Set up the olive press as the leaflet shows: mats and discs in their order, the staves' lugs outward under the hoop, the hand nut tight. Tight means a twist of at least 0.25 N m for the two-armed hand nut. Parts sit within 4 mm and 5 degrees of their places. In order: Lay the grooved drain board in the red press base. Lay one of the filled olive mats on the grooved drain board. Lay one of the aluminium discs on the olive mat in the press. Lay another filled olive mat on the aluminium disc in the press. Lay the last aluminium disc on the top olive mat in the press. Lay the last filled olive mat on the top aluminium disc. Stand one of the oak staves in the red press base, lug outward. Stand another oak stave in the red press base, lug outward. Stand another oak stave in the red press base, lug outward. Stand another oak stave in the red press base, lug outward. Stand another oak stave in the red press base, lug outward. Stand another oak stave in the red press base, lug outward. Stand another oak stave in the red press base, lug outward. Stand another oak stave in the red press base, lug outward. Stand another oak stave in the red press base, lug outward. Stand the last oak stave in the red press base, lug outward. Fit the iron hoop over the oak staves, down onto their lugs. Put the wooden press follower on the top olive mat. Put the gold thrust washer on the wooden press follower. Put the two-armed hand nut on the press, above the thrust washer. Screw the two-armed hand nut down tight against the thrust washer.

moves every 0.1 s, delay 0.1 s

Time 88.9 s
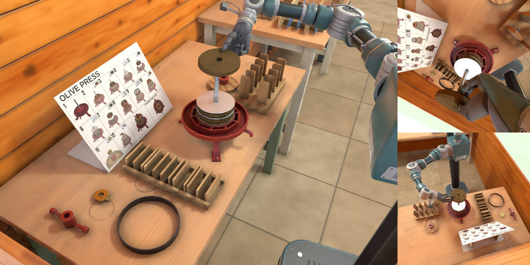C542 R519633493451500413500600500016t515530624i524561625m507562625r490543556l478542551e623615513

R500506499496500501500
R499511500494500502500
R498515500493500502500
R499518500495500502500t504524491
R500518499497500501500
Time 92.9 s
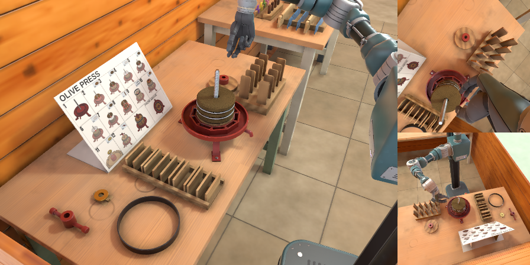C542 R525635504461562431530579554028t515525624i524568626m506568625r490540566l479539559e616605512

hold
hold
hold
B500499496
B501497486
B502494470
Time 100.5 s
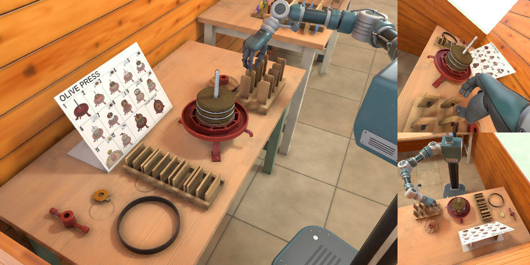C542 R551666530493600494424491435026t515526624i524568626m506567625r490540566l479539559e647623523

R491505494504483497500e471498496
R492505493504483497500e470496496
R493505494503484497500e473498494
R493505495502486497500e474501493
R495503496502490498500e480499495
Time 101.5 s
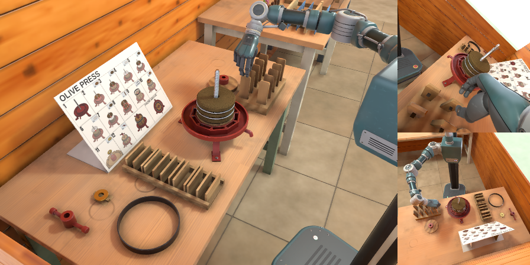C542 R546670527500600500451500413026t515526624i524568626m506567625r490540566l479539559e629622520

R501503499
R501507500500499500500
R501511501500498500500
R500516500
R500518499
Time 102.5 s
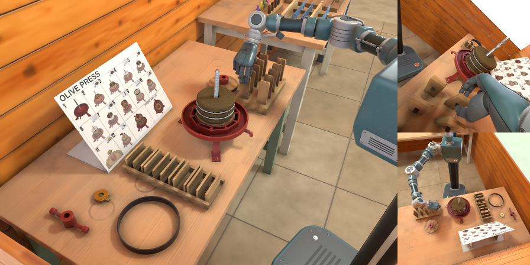C542 R546679528501600500453500412026t515526624i524568626m506567625r490540566l479539559e628627519

Rt500502500i500496500m500497500
Rt500505500i500494500m500495500
Ri500494500m500495500
Rt500504500i500494500m500495500
Rt499504500i500494500m500495500
Rt499504500i500494500m500495500
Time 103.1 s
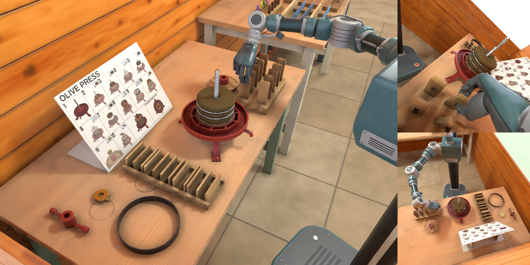C542 R546679528501600500453500412015t516531624i524560626m506561625r490540566l479539559e628627519

Rt500504500i500493499m500495500
Rt500502500i500496500m500495500
Rt500499500i500499499m500495500
Rt500503499i499497499m500499499
Rt501510497i499495498m500498498r500500499l500500499
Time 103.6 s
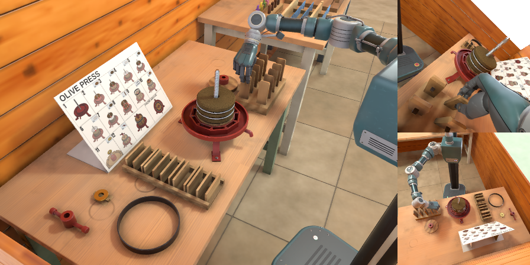C542 R546679528500600500453500412009t515531625i524555626m506555626r490540566l479539559e628627519

Rt501516495i498493498m500497497r500500497l501500497
Rt502517495i498492497m499494497
R500499498t501516495i498491497r500500497
R500494498r500500497l501500498
R500489498l500500498
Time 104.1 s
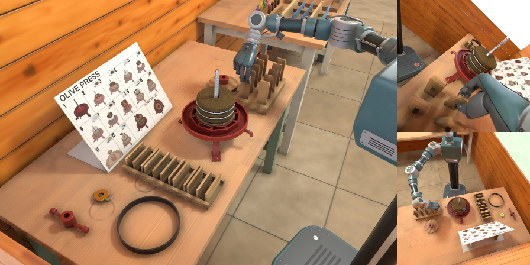C542 R546679528501600500453500412006t515534624i524555626m506556625r490540562l479539557e628626519

R498481497r500500497l500500498
R496476495r500500497l500500498
R493474490e493486500
R490475486r500501498l500501498
R487479483
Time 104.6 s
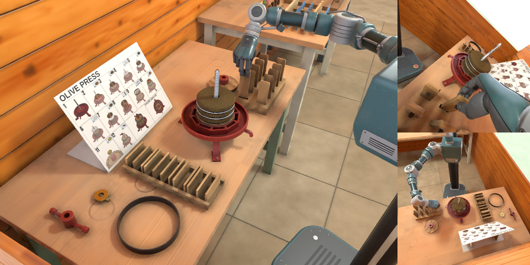C542 R544667525500600500453500412006t514534624i524555626m506556625r491540558l479540553e627621520

R485482482
R484484482500501500500m500493497r499501499l500501499
R484484481
R484484480
R484484480r500501499l500501499
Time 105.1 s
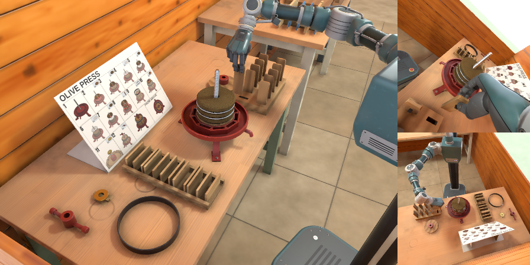C542 R536660517501600500452500412006t514534624i524555626m506556625r490541557l478541552e621617518

R484486480e486490494
R484489480500501501500
R485493481
R487496483
R491498487
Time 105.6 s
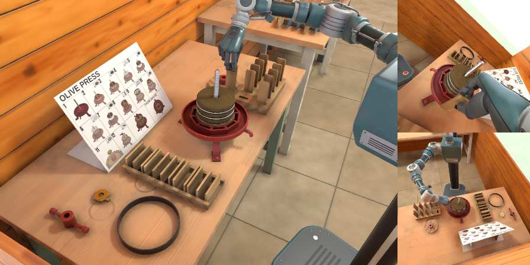C542 R527654507500600500452500413006t514534624i524555626m506556625r490542556l478542551e615614515

R494499491
R498499495
hold
hold
Rt503515496r500501499
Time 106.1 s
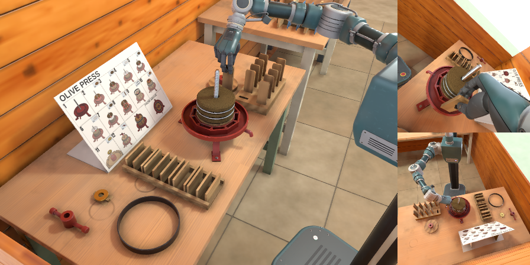C542 R525654505500600500451499413006t514534624i524555626m506556625r490542556l478542551e613614514

R500500498
R498500495500501500500
R497501491
R495502485500502500500
R494503482499503500500
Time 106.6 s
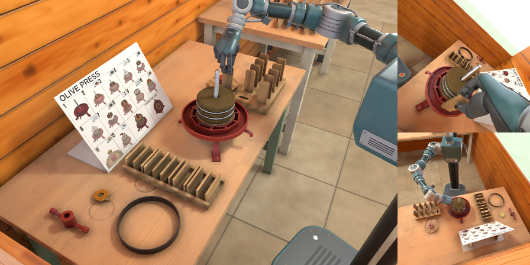C542 R524655502500600499450499413006t515534625i524555626m506556625r490543556l478542551e613615514

R495505485499503500500
R497507490
R499509495500501500500
R500509497
R501507499
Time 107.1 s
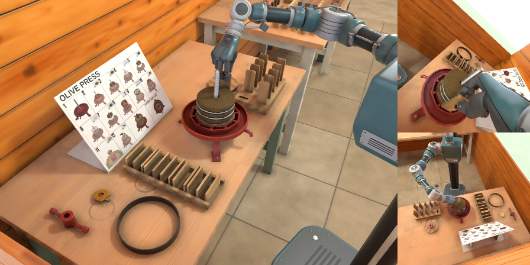C542 R522658498500600498447498415006t515534625i524555626m506556625r490543556l478542551e613617514

R501505499
hold
hold
hold
R500503499
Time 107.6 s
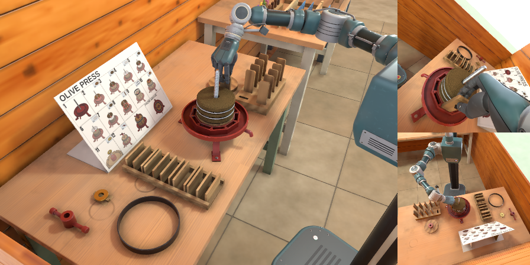C542 R523660498500600498447498415006t515534625i524555626m506556625r490543556l478542551e613618514

R500506499e498501499
R500507498e498502499
R500506498t502511496i498493497m500495497e498503499
R500505498t501504499i499498499m500498499e498503499
Rt500499500i500501500m500501500
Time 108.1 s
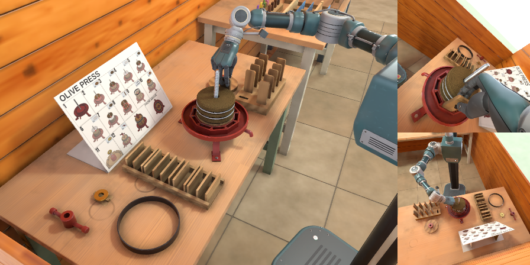C542 R522663498500600498447498415007t515533625i524555626m506556625r490543556l478542551e613619514

Rt500499500i500502500
Rt500498500i500502500m500502500
Rt500498500i500502500m500503500
Rt500495500i500507500m500506500r500499501l500499501
Ri500509500m500507500r500499502
Rt501498500i500507500r500499505l501498505
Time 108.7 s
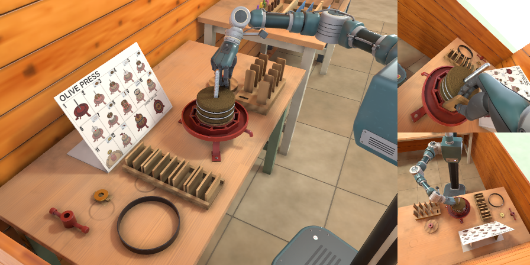C542 R522663498500600498447498415019t514528625i524562626m506563625r490542556l478541551e613619514

Rr500499504l501499503
Rr500499507l501499506
Rl500499504
R501499499r500499505l500499504
R501494499r500500502
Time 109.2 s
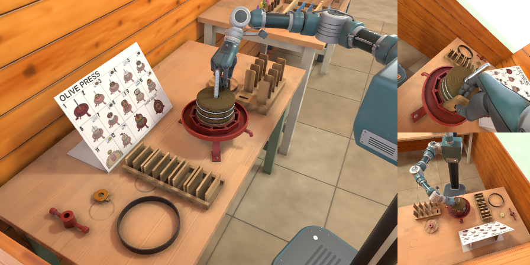C542 R523663498500600498447498415022t515528625i524566626m506565626r490540565l478539559e613619514

R501489499
R504481501
R509477504t500499500i500501500m500502500
R517477508500499500500t500498500
R524482511e518492510
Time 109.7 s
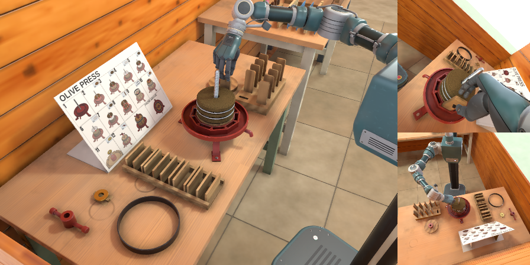C542 R528653501500600498448498415024t515527625i524567626m506567626r490540566l478539559e616615516

R529493515501499500500e524496511
R531504516501499500500e527503511
R532512516500498499500e528506510
R532515515500498499500
R532517514
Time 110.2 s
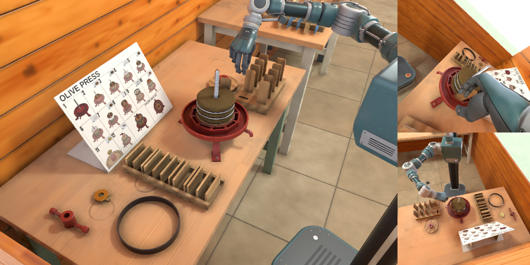C542 R544657509500600499450499413025t515526625i524567626m506567626r490540566l478539559e631616521

R532519514500499500500
R532519514500498500500
R531518514
R528516512501499499500
R523514510501499499500e520504501
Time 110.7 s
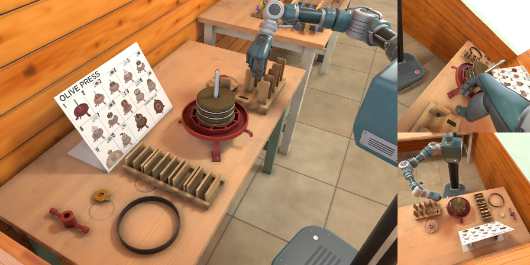C542 R559666516500600500452500412025t515526625i524567626m506567626r490540566l478539559e646621523

R516510507e512500501
R510507504500499500500e509502500
R505503501
hold
hold
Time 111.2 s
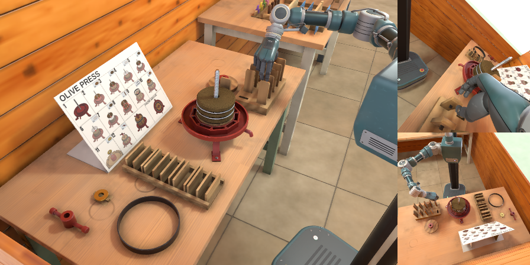C542 R564669519500600500453500412026t515526625i524567626m506567626r490540566l478539559e651622524

R501501499
R501503499
R502508499500501500500
R502512499
R502517499
R501519498
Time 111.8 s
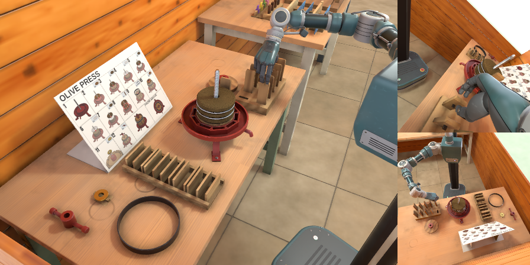C542 R565674519500600500452500412026t515526625i524567626m506567626r490540566l478539559e651624523

R500517498
R500511498
R500505499
R500501499
hold
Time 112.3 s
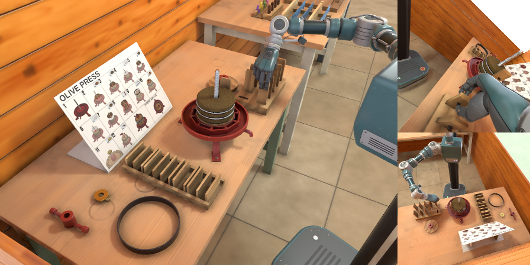C542 R565680519500600500452500412026t515526625i524567626m506567626r490540566l478539559e651627523

Rt500505500i500495500m500497500
Rt500507500i500493500m500494500
Ri500493500
Rt500506499i499492499m500494499
Rt500506499i499492499m500494499
Rt500505500i500493500m500495500
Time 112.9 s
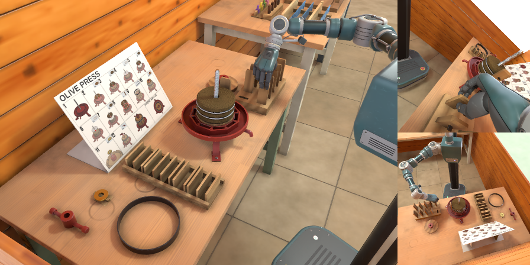C542 R565680519500600500452500412010t515534624i524558626m506560625r490540566l478539559e651627523

Rt500499500i500499499m500496500
Rt500503499i499496499m500500499
Rt501509497i498494497m500498498r500500499l501500499
Rt501515495i498491497m500496497r500500497l501500497
Rt501515495m500494498
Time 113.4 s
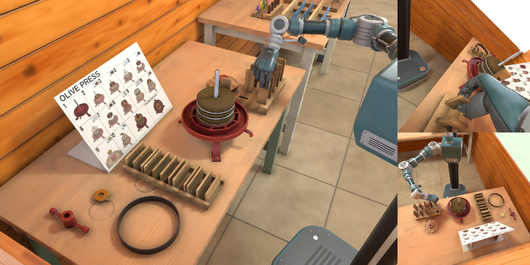C542 R565680519500600500452500412007t515535624i524557626m506557624r490540564l479539558e651627523

Ri498490496r500500497
Rr500500497l501500498
R500497499m499495498l501501498
R500492499r500500497l500501498
R499484497500501500500r500500497l500500498
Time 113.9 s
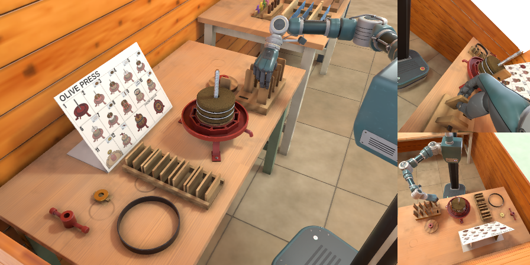C542 R565679519500600500452500412006t515535624i524556626m506557625r490540561l480540555e651627523

R497477495500503500500i498491497l500500498e501489501
R493476491501505500500r500501498l500501498e497487502
R487475487501508500500
R483478483500511500500
R481480480500513500500t503514495r499501499l500501499
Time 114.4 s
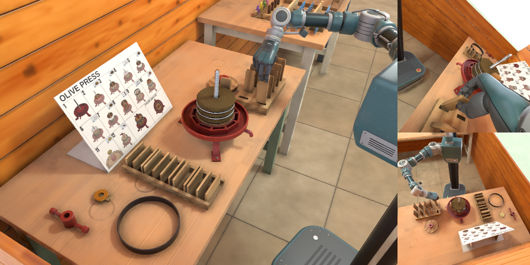C542 R561668515500600500444500417006t514535624i524556626m506557625r491541558l479541552e651621524

R480484478500514500500
R479484478500514500500
R478484478500514500500r500501499e491488500
R478485478500515501500
R479486478500515501500
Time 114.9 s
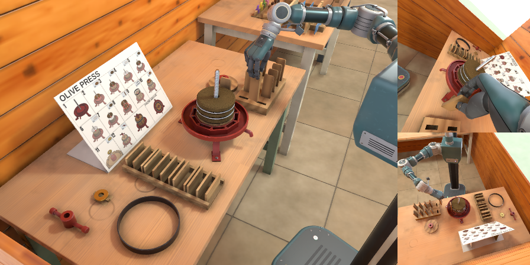C542 R549659504500600500423500436006t515535624i524556626m506557625r490542556l478542551e646616524

R479487478500514500500
R479490478500513500500
R481493480500512501500
R485496484500510501500
R490498489500507500500
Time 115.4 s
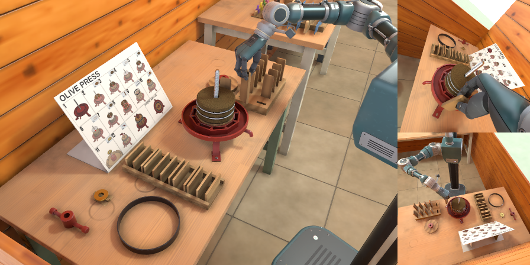C542 R538654494500600499411500455006t515535624i524556626m506557625r490542556l478542551e639611523

R494499493
R498499496501501500500
hold
hold
hold
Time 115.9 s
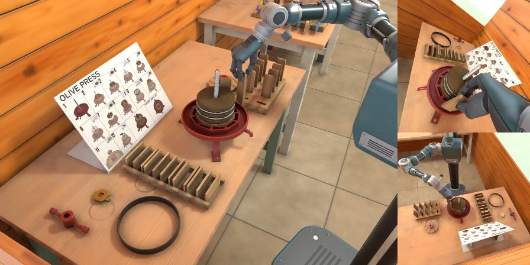C542 R537654493500600500409500458006t515535624i524556626m506557625r490542556l478542551e637610522

R497500497
R493501494500501501500
R488502490
R486503488501501501500
R489505490
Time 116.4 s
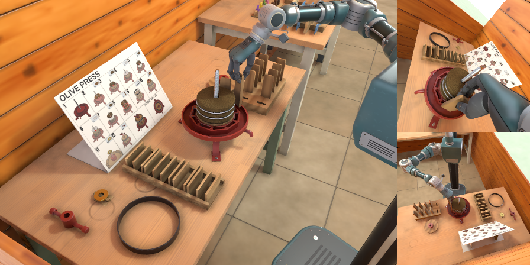C542 R532656489499600501409499459006t515535624i524556626m506557625r490542556l478542551e633610521

R494507493501501501500
R498508496
R499509498
R500508499
R500506499
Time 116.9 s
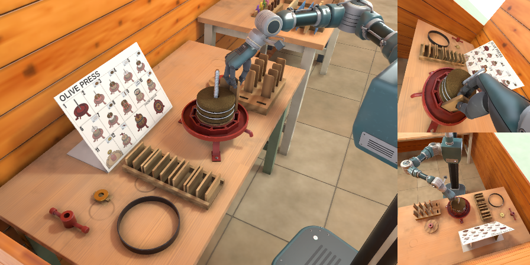C542 R531660488498600501409499459006t515535624i524556626m506557625r490542556l478542551e631612521

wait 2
Rm500494497
hold
R500500499
R500502499
R500505498
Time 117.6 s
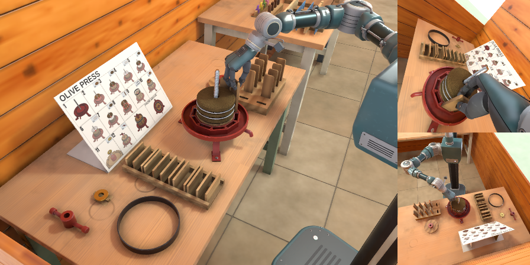C542 R531661489498600501409499459006t515535624i524556626m507557625r490542556l478542551e631613521

R500507498
R500507498t502510497i499493498m499495498
Rt501504499i500498499m500498499
R500502499t500499500i500501500m500501500
Rt500499500m500502500
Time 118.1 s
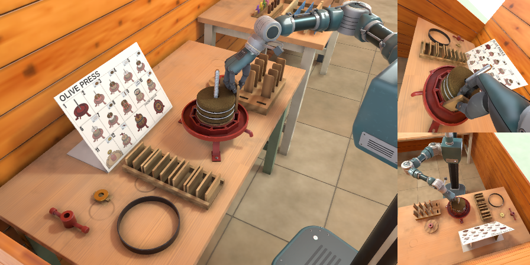C542 R531663488498600501409499459008t515534624i524557626m507558625r490542556l478542551e631614521

Rt500498500i499502500m500502500
Rt500498500i500502500m500502500
R500499498t500495500i500507500m500505500r500499501l500499501
Ri500508499m500506500r500497503l500499504
Ri500506499r500498506l500499503
Rl501499506
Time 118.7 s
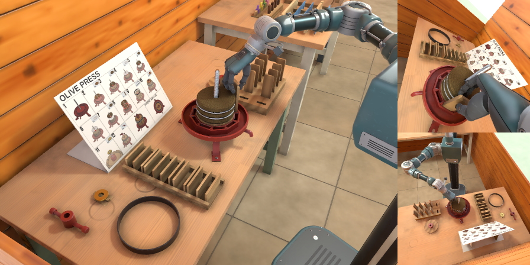C542 R531663488498600501409499460020t515529624i524564626m506564625r490540558l478541553e631614521

R501499499r500500503
R501494499r500500502
R500488500i500499500r500500502l500500502e501492500
R501481503500499500500r500500502
R504476508500496499500t500498500i500501500m500502500r500500502
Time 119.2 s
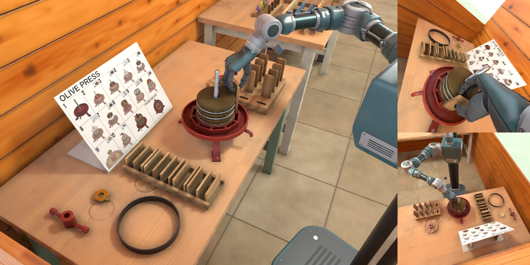C542 R531659489498600501409499459022t515528624i524565625m506565625r490540564l479540559e632612521

R509477518500493499500r500500502l500499501
R512482526500490499500
R515493534500488500500
R517503538500486500500
R518512540500485499500
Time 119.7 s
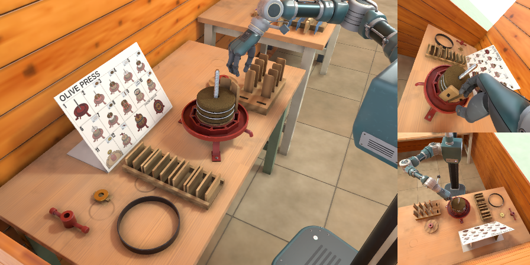C542 R537652502498600501416499445026t515526624i524567625m506567625r490540566l478539560e637614522

R518517540500485499500
R517519539500485499500e500511500
R517519539500485499500e496508499
R517518539500485499500e491508498
R517518538500486499500e489507497
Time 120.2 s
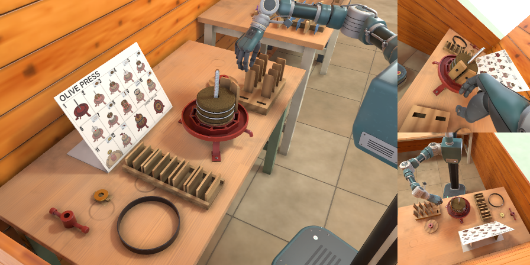C542 R546661523499600500434500425026t515526624i524567625m506567625r490540566l478539560e637620522

R515517534500487499500
R513515529501488500500
R509511520501491500500
R506507512500495499500
R502504504500498499500
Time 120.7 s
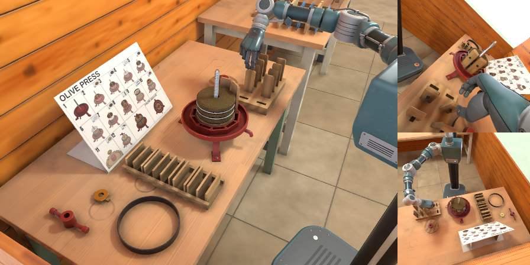C542 R553669539500600499451499413026t515526624i524567625m506567625r490540566l478539560e631622521

R501501500
R501499498501500500500
hold
hold
R499501498
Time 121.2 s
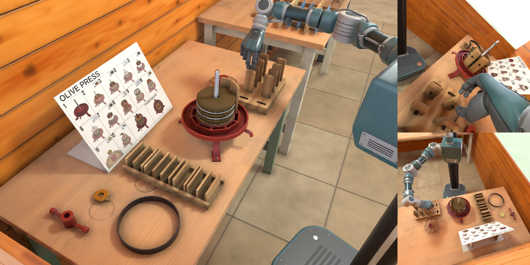C542 R554669540500600500452500413026t515526624i524567625m506567625r490540566l478539560e631622521

R499503498
R499507498
R499511498
R499515497
R499517497
